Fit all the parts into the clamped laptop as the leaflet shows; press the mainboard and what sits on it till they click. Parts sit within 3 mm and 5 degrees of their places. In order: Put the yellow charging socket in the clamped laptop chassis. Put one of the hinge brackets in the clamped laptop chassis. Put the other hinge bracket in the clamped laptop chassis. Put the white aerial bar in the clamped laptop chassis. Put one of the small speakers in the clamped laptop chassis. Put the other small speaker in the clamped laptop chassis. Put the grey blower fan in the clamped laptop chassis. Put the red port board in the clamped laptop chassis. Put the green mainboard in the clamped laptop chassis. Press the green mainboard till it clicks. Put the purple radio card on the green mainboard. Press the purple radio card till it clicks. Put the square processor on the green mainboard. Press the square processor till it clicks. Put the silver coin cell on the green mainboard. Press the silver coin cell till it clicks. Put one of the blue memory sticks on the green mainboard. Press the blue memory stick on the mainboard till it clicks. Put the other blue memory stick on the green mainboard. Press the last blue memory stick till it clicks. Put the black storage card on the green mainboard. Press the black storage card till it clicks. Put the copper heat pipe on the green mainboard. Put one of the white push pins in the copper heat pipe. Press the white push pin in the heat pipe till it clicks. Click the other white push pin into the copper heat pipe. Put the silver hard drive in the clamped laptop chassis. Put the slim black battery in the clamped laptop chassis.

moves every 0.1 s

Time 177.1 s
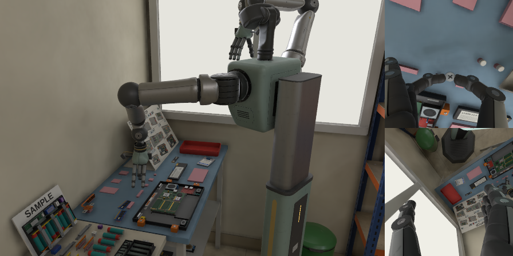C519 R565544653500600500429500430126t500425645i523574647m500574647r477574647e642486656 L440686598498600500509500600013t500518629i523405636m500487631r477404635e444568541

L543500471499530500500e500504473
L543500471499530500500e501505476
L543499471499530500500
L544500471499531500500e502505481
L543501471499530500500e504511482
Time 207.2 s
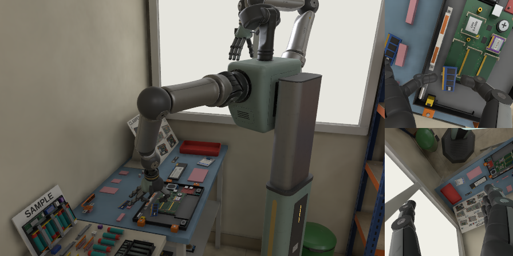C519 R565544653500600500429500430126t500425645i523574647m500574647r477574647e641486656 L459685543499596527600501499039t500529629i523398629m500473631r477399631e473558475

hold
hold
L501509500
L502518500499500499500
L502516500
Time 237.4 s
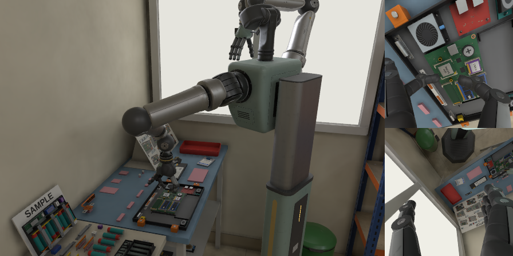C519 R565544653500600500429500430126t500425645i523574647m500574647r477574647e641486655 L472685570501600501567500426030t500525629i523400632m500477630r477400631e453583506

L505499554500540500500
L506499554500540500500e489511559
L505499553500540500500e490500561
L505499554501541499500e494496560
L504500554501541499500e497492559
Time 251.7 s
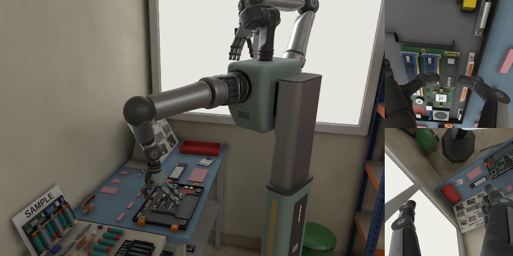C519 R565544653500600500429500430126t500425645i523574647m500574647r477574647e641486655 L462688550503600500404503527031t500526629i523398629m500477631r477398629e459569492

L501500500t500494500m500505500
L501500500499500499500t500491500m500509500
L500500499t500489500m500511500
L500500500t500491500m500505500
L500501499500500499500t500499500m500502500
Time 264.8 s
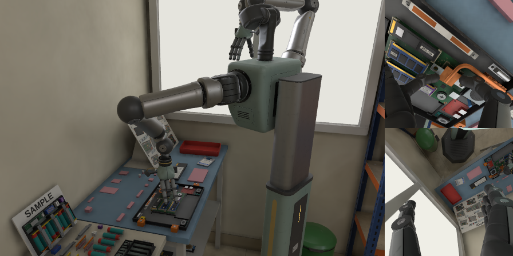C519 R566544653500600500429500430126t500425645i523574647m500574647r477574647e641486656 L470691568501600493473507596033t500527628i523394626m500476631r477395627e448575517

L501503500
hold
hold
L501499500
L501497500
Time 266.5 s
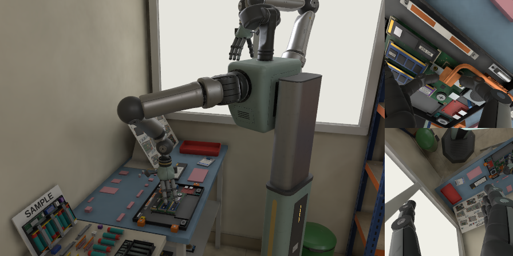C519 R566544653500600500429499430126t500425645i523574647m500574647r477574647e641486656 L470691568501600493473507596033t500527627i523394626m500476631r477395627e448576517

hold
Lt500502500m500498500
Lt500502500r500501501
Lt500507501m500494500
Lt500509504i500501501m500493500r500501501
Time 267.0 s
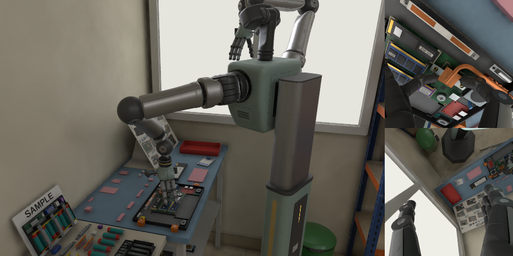C519 R565544653500600500429500430126t500425645i523574647m500574647r477574647e641486656 L471692568501600493473507596039t500529627i523394626m500473631r477396627e448576518

Lt500509504i500502502r500501501
Lt500508504m500498500r500501501
Lt500507504i500502502r500501501
Lt500507504
Lt500507504
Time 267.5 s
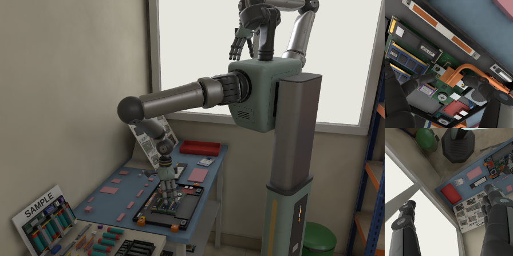C519 R566544653500600500429500430126t500425645i523574647m500574647r477574647e641486656 L471691567501600493473507596048t500534629i523397629m500468631r477397629e448576517

L500499501t500507504
L500497501
L500495501t500503502
L501491501t500497499
L502488500t500495497
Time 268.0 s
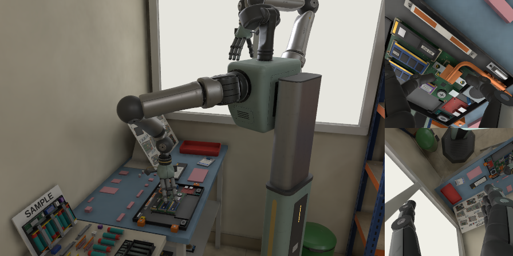C519 R565544653500600500429500430126t500425645i523574647m500574647r477574647e641486656 L470688568501600493473507596052t500538633i523397629m500468631r477397629e448575517

L502490499
L501495499t500497497
hold
hold
hold
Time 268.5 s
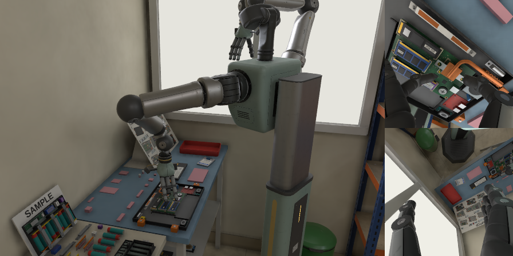C519 R565544653500600500429500430126t500425645i523574647m500574647r477574647e641486656 L470687568501600492473507596048t500534629i523397629m500468631r477397629e448574516

hold
L501500500501497500500t500498500m500503500
L501501501501495500500t500494500m500507500
L500501501501494500500t500491500m500510500
L500501501501493500500t500490500m500506500
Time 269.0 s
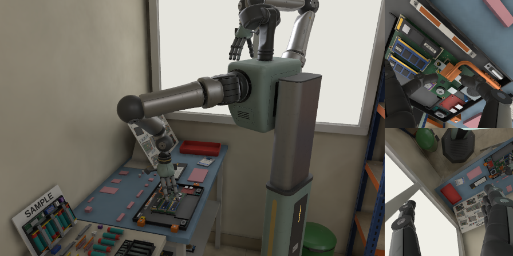C519 R565544653500600500429500430126t500425645i523574647m500574647r477574647e641486656 L470687568502600494466506594035t500528629i523397629m500475631r477397629e448574515

L500501500501493500500t500494500m500506500
L501501500501493501500
L501501501501493501500
L501501501501494500500t500498500
L500503500t500501499m500503498r500501501
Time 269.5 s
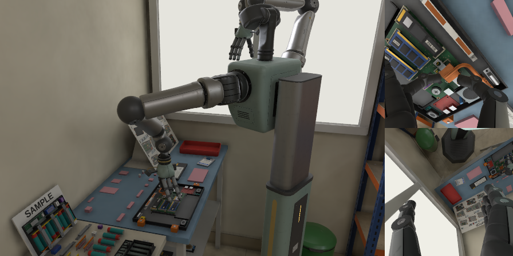C519 R565544653500600500429500430126t500425645i523574647m500574647r477574647e641486656 L470688569502600496455505589026t500523629i523397629m500480631r477397629e448575514

L501504500500499500500t500497498i500503502m500508497r500503503
L501505500t500499500i500501500m500499500r500501500
L501506500i500499499m500498501r500500499
Lr500498498
Lt500500501m500498501
L502502498
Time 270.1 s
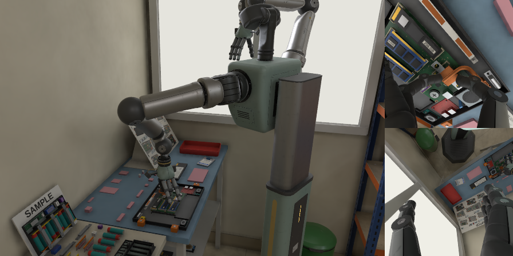C519 R566544653500600500429499430126t500425645i523574647m500574647r477574647e641486656 L470691569502600496454504589022t500521628i523397629m500481630r477398629e448576515

L502501497t500501502m500498501
L503501497
L503502497m500498501
L503502496m500498501
Lt500501502
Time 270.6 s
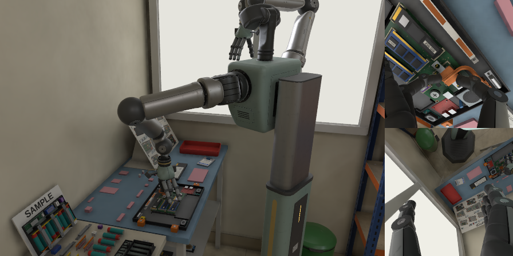C519 R566544653500600500429499430126t500425645i523574647m500574647r477574647e641486656 L470690568501600496454504589023t500521628i523397629m500481630r477397629e449576514

L503502496
hold
Lt500501502
Lm500498501
Lm500498502
hold
Lt500501503
L502502497
hold
L502502496
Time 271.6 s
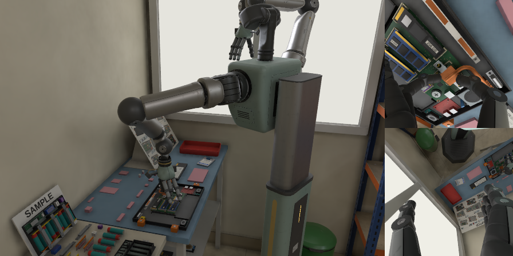C519 R566544653500600500429499430126t500425645i523574647m500574647r477574647e641486656 L470690568502600496454504589024t500521629i523397629m500480631r477397629e449576513

hold
L502502496
hold
L502502497
Lt500501501m500499500
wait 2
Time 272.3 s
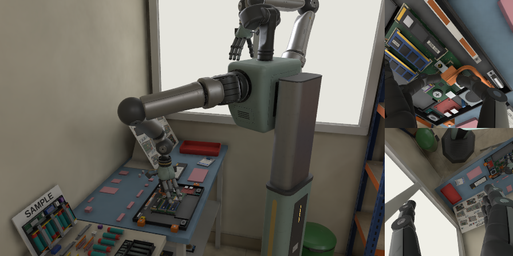C519 R566544653500600500429499430126t500425645i523574647m500574647r477574647e641486656 L471690567502600496454504589025t500522629i523397629m500479631r477397629e449576513

L501500499t500505501m500496500e498498503
L501497500t500510501m500491500e498497504
L501495501t500514502m500491500e499498503
L501495501500501500500t500510500m500494499e499497501
L501497501501505500500t500503499m500498499
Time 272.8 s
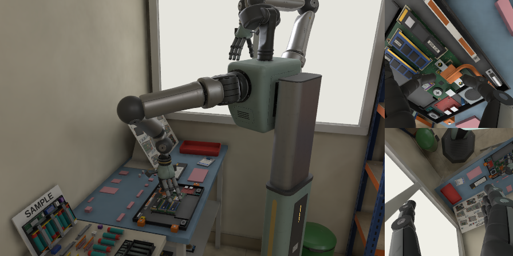C519 R565544653500600500429500430126t500425645i523574647m500574647r477574647e641486655 L471689568502600496456504589045t500533630i523397629m500470631r477397629e449574514

L501498501502509501500
L500498501502510501500t500498499
L500499501502509500500
L500499501501506500500
hold
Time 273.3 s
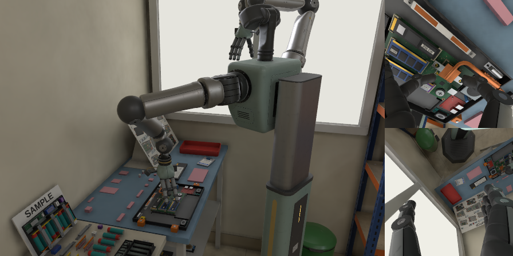C519 R565544653500600500429500430126t500425645i523574647m500574647r477574647e641486655 L470688568501600499469502595044t500532629i523397629m500470630r477397629e449574512

hold
L501502500501499501500
L501505500501498501500
L501505499
L501503499
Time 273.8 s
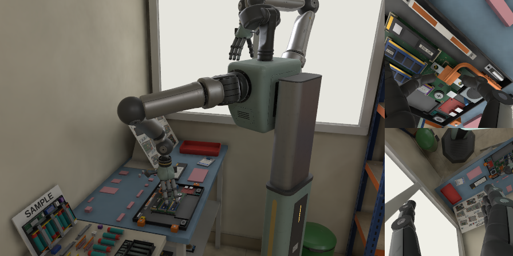C519 R565544653500600500429500430126t500425645i523574647m500574647r477574647e641486655 L470690568500600499468501595044t500532629i523397629m500470630r477397629e449575512

hold
L502500498
hold
L502499498
L502499498
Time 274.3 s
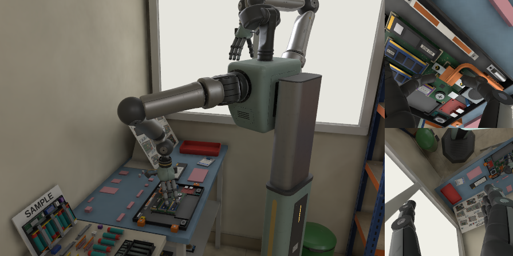C519 R565544653500600500429500430126t500425645i523574647m500574647r477574647e641486655 L470691568500600499468501595044t500532629i523397629m500470630r477397629e449575512

hold
hold
L501499499
hold
L502499499
L502499499
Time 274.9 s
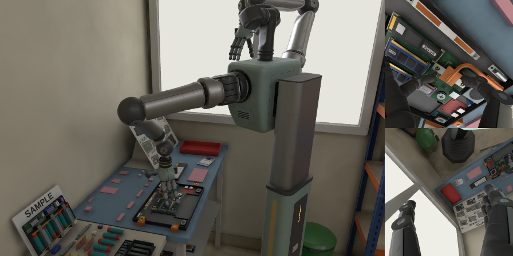C519 R565544653500600500429500430126t500425645i523574647m500574647r477574647e641486655 L471691567500600499468501595044t500532629i523397629m500470630r477397629e449575511

hold
L501500499
hold
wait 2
L500498501
L500497502
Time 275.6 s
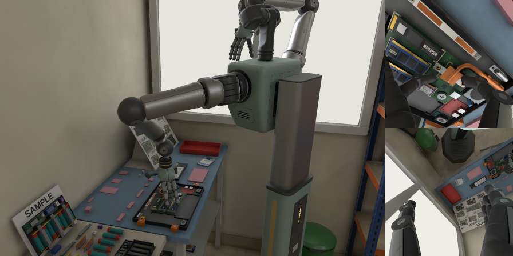C519 R565544653500600500429500430126t500425645i523574647m500574647r477574647e641486655 L471691567500600499468501595044t500532629i523397629m500470630r477397629e450575511

L500496502
L501495501
L501493500
L501493500
L501495500
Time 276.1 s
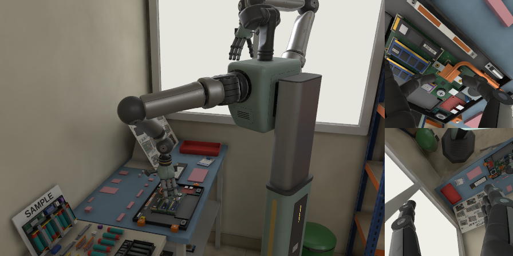C519 R565544653500600500429500430126t500425645i523574647m500574647r477574647e641486655 L471688567500600499468501595044t500532629i523397629m500470630r477397629e450574510

hold
hold
hold
L501500500t500495500m500503500
L501501500499500500500t500493500m500507500
Lt500494500m500505500
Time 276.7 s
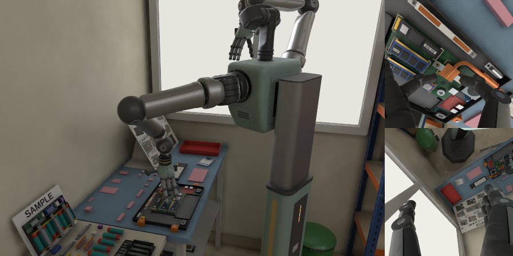C519 R565544653500600500429500430126t500425645i523574647m500574647r477574647e641486655 L471688568500600499468501595035t500527629i523397629m500474630r477397629e449574511

L501501500499500500500m500505500
L501501500499500500500t500498500m500505500
L501501500499500500500t500498500
L501502499t500497500
L501504499t500501500
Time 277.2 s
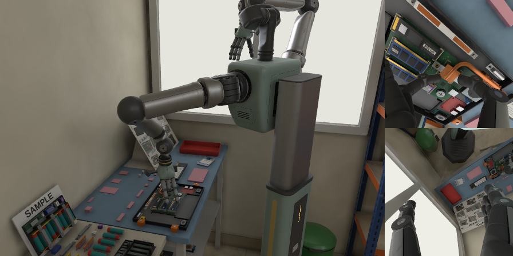C519 R565544653500600500429500430126t500425645i523574647m500574647r477574647e641486655 L471689568500600497467503595026t500524629i523397629m500480630r477397629e449574513

L501504499t500498499i500502502m500505499r500502502
L501504500t500499499i500501500m500500501r500500501
L501505500m500501499
L501507500t500498500i500499499m500498500
hold
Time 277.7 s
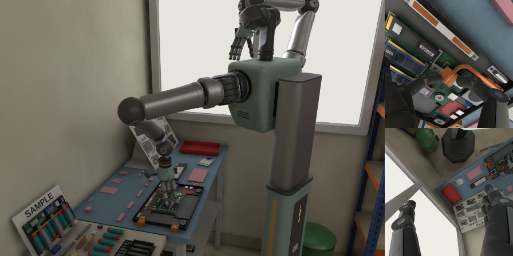C519 R566544653500600500429499430126t500425645i523574647m500574647r477574647e641486655 L470691568500600498468502595023t500522627i523397629m500481629r477398630e449576513

hold
Li500501501m500501501
Lt500498501i500505504m500506499r500501501
L502503498t500495499i500506505m500511496r500505504
L502496497t500493498i500506505m500512495r500508506
L501488498499499499500t500493499i500506505m500510496r500507505
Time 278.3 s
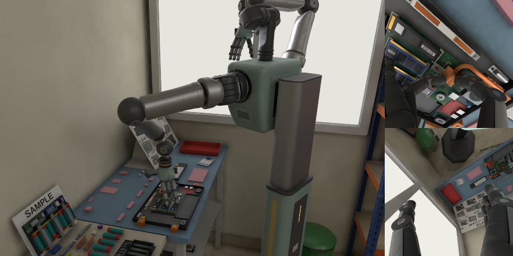C519 R565545653500600500429499430126t500425645i523574647m500574647r477574647e641486655 L471691567500600497468503595012t500518626i523403633m500488627r477403634e449575513

L496486507500497500500t500502503i500495496m500493504r500494495
L491491514500493500500m500490506
L485496522500485500500
L486498521500484500500r500498498e495498518
hold
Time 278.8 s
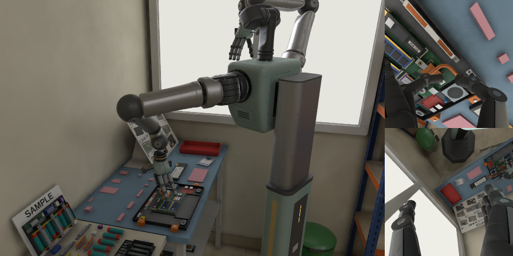C519 R565544653500600500429500430126t500425645i523574647m500574647r477574647e641486655 L464687576501600498450503587019t500519629i523398630m500483631r477398630e447574518

hold
hold
L495499507500493500500
L489500516500485500500
L487500520500483500500
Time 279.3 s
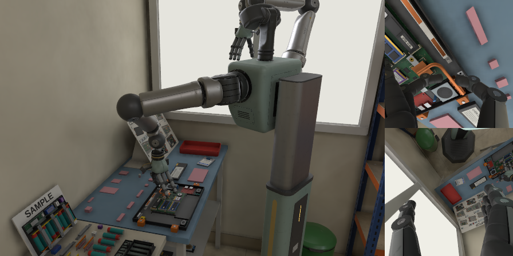C519 R566544652500600500429500430126t500425645i523574647m500574647r477574647e641486656 L461687580502600498438503579019t500520629i523398630m500482631r477398629e447574521

L487500520500483500500
L487499520500483500500
L487499519500483500500
L487499518500483501500
L486500518500483501500
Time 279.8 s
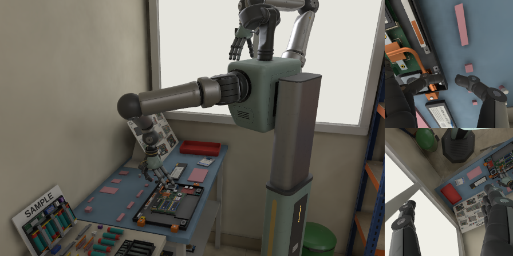C519 R566544653500600500429500430126t500425645i523574647m500574647r477574647e642486656 L453687590502600499417503555019t500520629i523398630m500482631r477398629e445576529

L487500519500483500500
L487500519500483500500
L487499519500483500500
L487499519500483500500e500502517
L487500518500483501500e500501518
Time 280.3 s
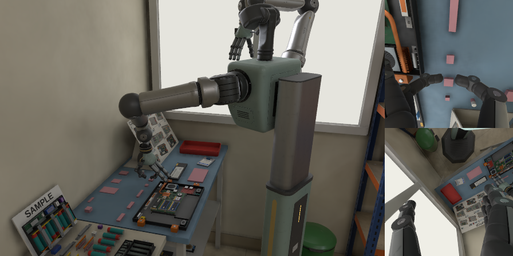C519 R565544653500600500429500430126t500425645i523574647m500574647r477574647e642486656 L445688601504600499403504525019t500520629i523398630m500482631r477398629e445577537

L487500518500483501500
L487500518500483500500
L487499519500483500500
L487499519500483501500
L487499519501483501500
